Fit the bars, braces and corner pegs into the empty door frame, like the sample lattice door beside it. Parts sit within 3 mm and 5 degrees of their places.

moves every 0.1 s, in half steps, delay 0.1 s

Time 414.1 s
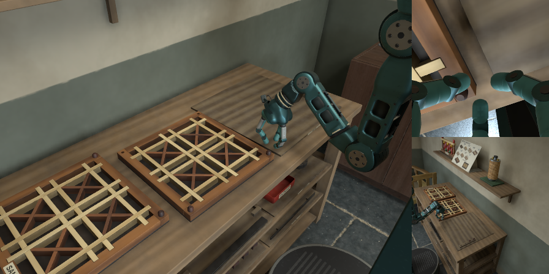C536 R559667474500600500599500483027t500478652i519511652m481511653e611641424

R555488599501518499500
R555490596501518499500
R555490596500516500500
R555490596501516499500
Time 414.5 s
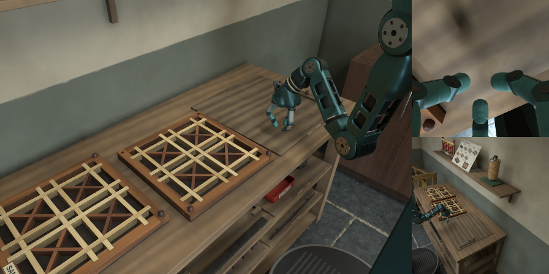C536 R570664494500600500596501471027t500478652i519511652m481511653e607640435

R556492598501518499500
R556494598501518499500
R553494598500518500500
R553494598501518499500
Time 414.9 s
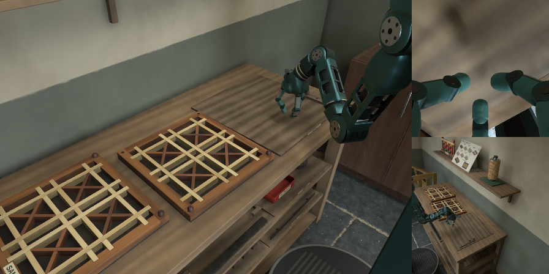C536 R582663514500600500591500459027t500478652i519511652m481511653e607636450

R555496596501518499500
R555498596501518499500
R553498598500518500500
R555498599501518499500
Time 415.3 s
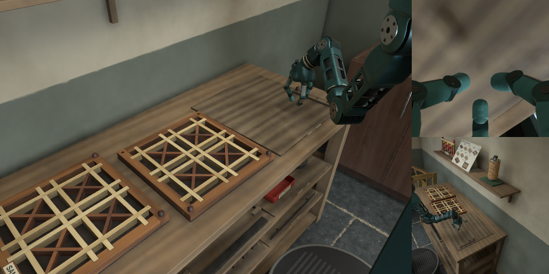C536 R593662535500600500585500448027t500478652i519511652m481511653e610630465

R556500598503516500500
R555502596503516500500
R553504595503518500500
R546504585501516499500
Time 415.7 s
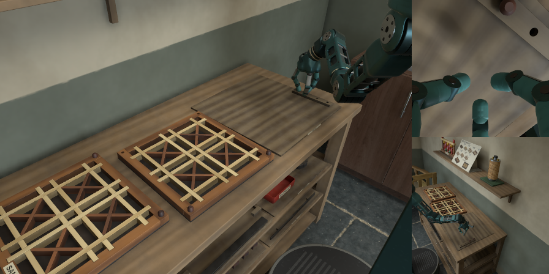C536 R605662555500600499578500438027t500478652i519511652m481511653e615619480

R537506568501512499500
R527506550503508500500
R518508534503506500500
R509504517
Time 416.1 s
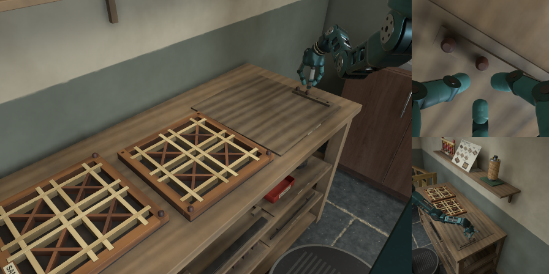C536 R613663570500600499572500430027t500478652i519511652m481511653e619605493

hold
hold
hold
hold
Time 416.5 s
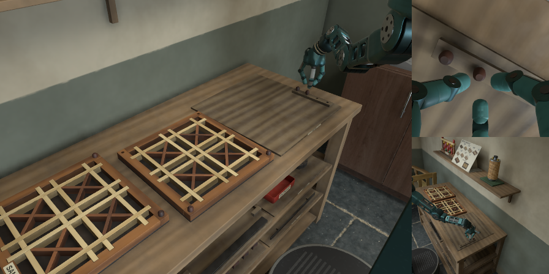C536 R614664572500600500571500429027t500478652i519511652m481511653e620602494

hold
Re500510500
Re500516500
Re500520500
R499498501e500522503
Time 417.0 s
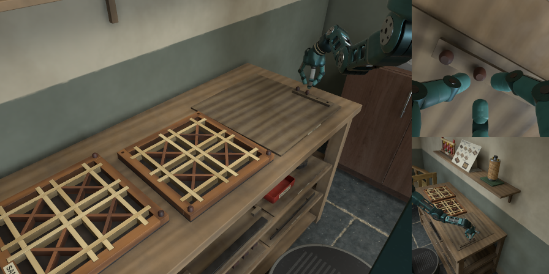C536 R614664572500600500571500429027t500478652i519511652m481511653e619604494

R500498500e500526503
Re500530503
Re500532503
Re502534504
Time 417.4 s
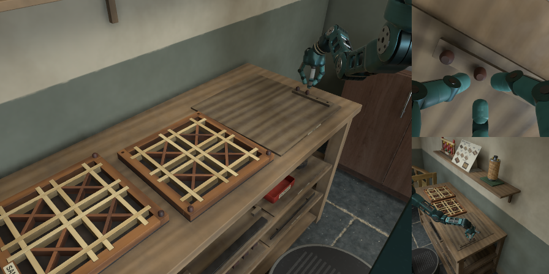C536 R614664573500600500571500430027t500478652i519511652m481511653e619609494

Re500532506
Re500530506
Re502528507
Re502528507
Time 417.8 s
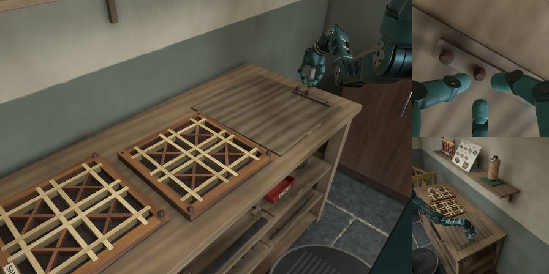C536 R614664573500600500571500429027t500478652i519511652m481511653e620616495

Re502528507
Re500528508
Re500528508
Re502526510
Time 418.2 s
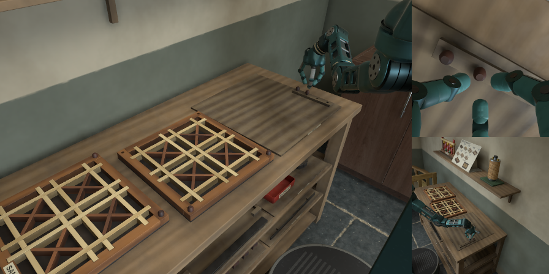C536 R614664572500600500571500430027t500478652i519511652m481511653e620622496

Re502524510
Re502524510
R500500500e502524510
Re502524510
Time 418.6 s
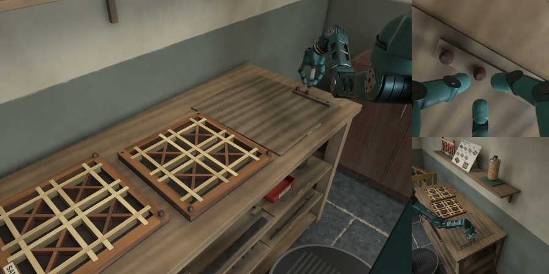C536 R614664573500600500571500429027t500478652i519511652m481511653e620628498

Re502520510
R500500500e502514507
Re500510506
hold
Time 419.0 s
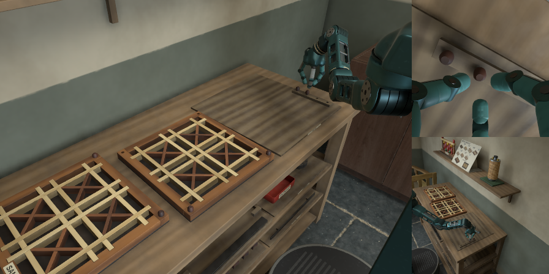C536 R614664573500600500571500430027t500478652i519511652m481511653e620632500

hold
hold
hold
R499506499
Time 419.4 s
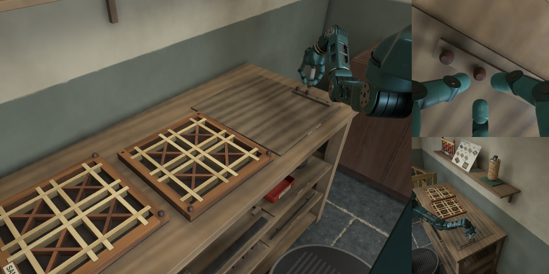C536 R614664573500600500571500430027t500478652i519511652m481511653e620633500

R499520499
R499536499499502501500
R499540499
R500536500
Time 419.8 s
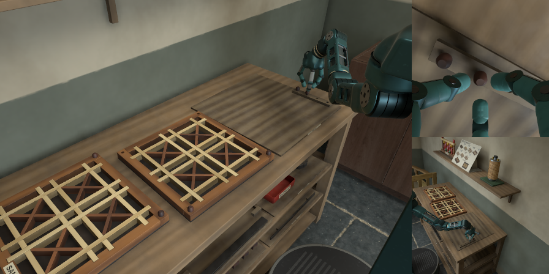C536 R614669572500600500570500429027t500478652i519511652m481511653e620635499

R500526500
R500518500
hold
hold
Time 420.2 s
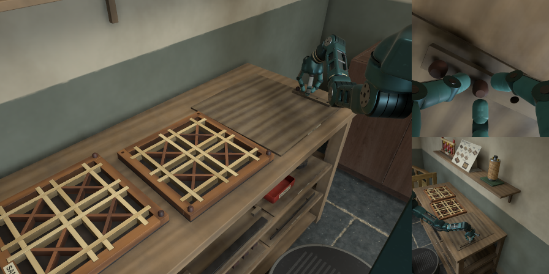C536 R614673572500600500570500429027t500478652i519511652m481511653e620637498

hold
Rt500505500i497498501m505497500
hold
Rt500505500i496498500m505497500
Rt500504500i495497500m504498500
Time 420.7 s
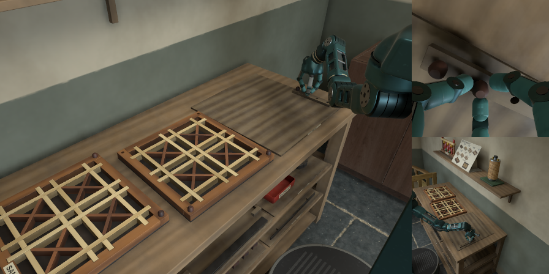C536 R614673572500600500570500429020t500483652i517510653m485509653e620637498

R500492500t500503499i495497498m505497498
R500484500t500510495i486492492m514492492
R500474500t500517490i478487485m522487484
R499468499t500516491i479488486m521488486
